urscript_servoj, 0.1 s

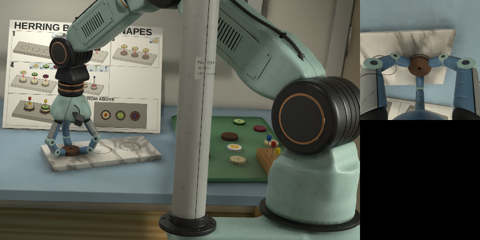R joints -44 52 72 -7 51 -29, 428 433 17, 0 0 -100, 23 97 0, 39, tips 0 -29 132, 23 13 132, -23 13 132. Torso joints 270. Base. Camera -916 326 604, 93 -11 -34, -9 -99 7
servoj([-0.7608, 0.9106, 1.2492, -0.1267, 0.8817, -0.5037])
rq_move(185)
set_thumb([0.000, -0.029, 0.132])
set_index([0.023, 0.013, 0.132])
set_middle([-0.023, 0.013, 0.132])
set_torso([0.270])
set_base([0.000, 0.000, 0.0000])

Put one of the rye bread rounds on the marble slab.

servoj([-0.7608, 0.9104, 1.2505, -0.1270, 0.8797, -0.5033])
rq_move(178)
set_thumb([0.000, -0.032, 0.132])
set_index([0.025, 0.015, 0.132])
set_middle([-0.025, 0.014, 0.132])
